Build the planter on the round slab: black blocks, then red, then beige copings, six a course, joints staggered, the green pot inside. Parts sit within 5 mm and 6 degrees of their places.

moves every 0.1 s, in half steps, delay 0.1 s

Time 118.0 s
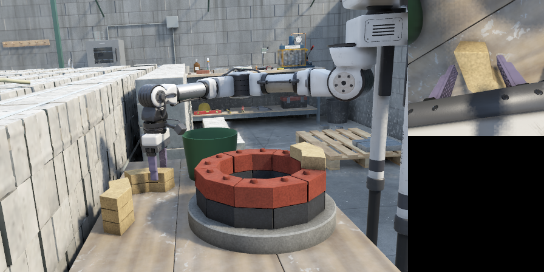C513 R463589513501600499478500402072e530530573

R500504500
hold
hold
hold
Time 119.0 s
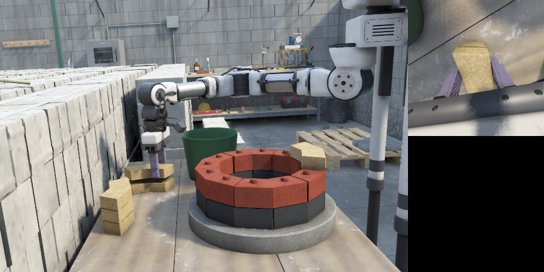C513 R465580511501600499471499404050e530525573

R563396429501562502500e494454487
R577400410500576500500
R585406404500584500500
R590428400500588500500
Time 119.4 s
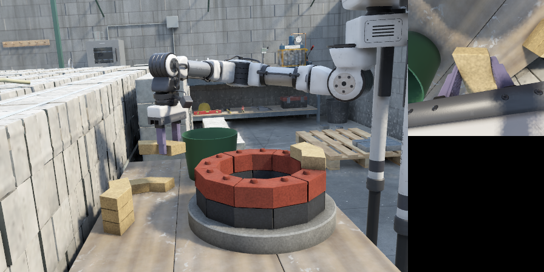C513 R478562496501600500433500426050e528515568

R590452400500588500500
R590476400500588500500
R590490400500588500500
R590498400500588500500
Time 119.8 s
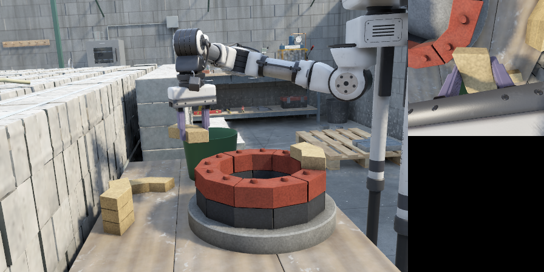C513 R498554473501600500401501489050e524506558

R590498400500588500500
R589498398500588500500
R590498400500588500500
R588498401500588500500e489472404
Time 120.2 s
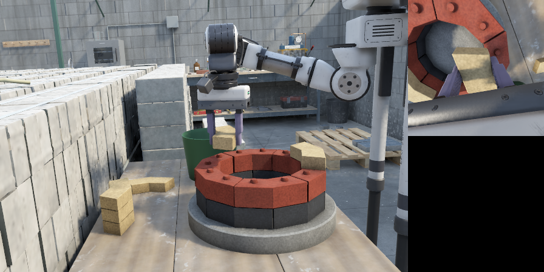C513 R514554455501600500410501543050e521498541

R588498401500586500500e487494399
R584498407502582499500e494492400
R574498418502572499500e500496409
R553496442500554500500e498510434
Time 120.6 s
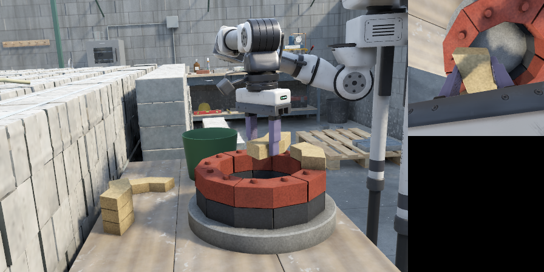C513 R532554435501600501451500587050e520496521

R534498463499534498500
R514498483499516498500
hold
hold
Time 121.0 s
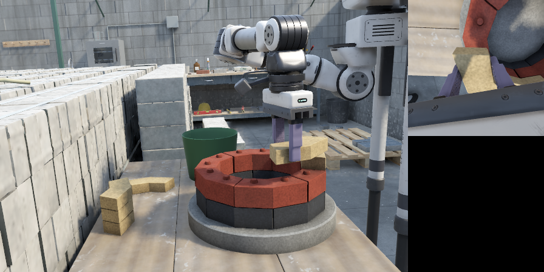C513 R538554428501600501470500595050e520497515

hold
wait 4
R499510503501502497500
R499526503
R496534506
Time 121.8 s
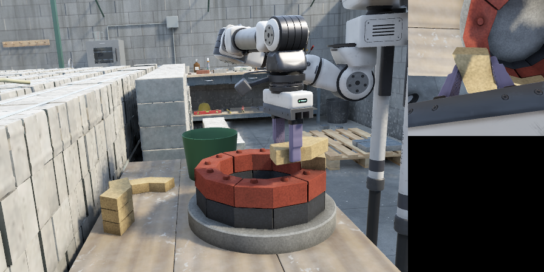C513 R538555428502600501471500596050e519498516

R495534509
R497530508
R500528504500498500522
R498522501
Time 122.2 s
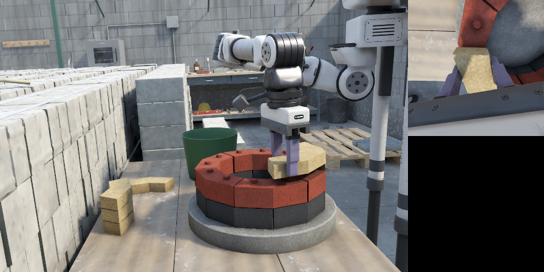C513 R537564430502600501471500596050e518502517

R500514500
hold
hold
hold
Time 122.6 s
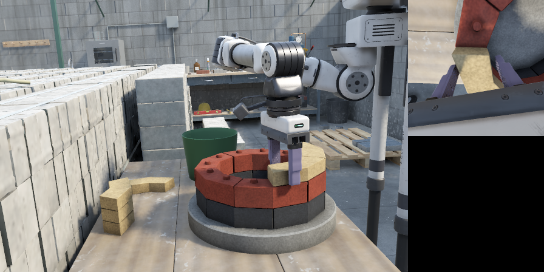C513 R537566430502600501470500595072e518502517

hold
hold
R500490500
R500474500
R500452500
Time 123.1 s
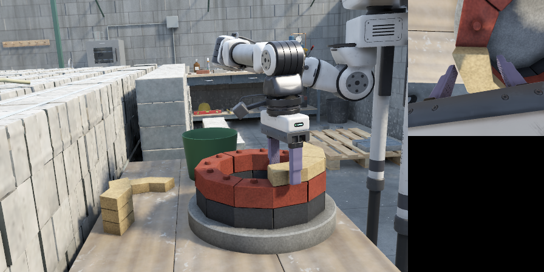C513 R537563430502600501470500595072e518501517

R498438501500502500500
R485444506500508500500
R469460513500516500500
R439480524500530500500
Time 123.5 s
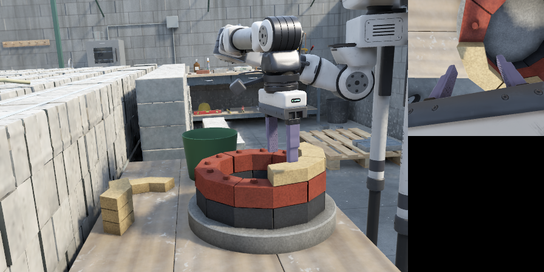C513 R534552431502600501476500597072e520496519

R412494534500542500500e499504542
R390502543500552500500
R379502548500558500500
R375500549501560502500
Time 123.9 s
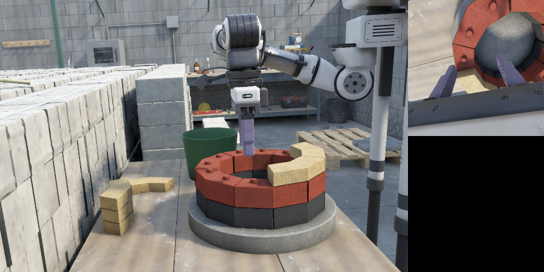C513 R513552439503600500511500599072e520497529

R377504549501560502500
R377518549501558502500
R375536549500560500500
R375558549500560500500
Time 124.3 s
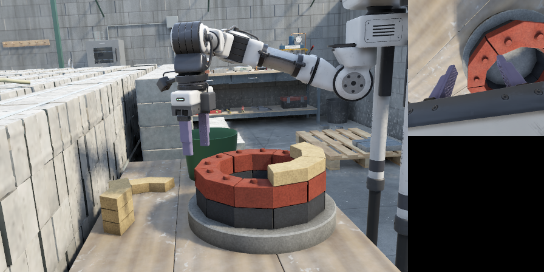C513 R487555450502600500552499585072e520498533

R375574549501560502500
R377572549501558502500
R378558546501558502500
R386536543501554502500
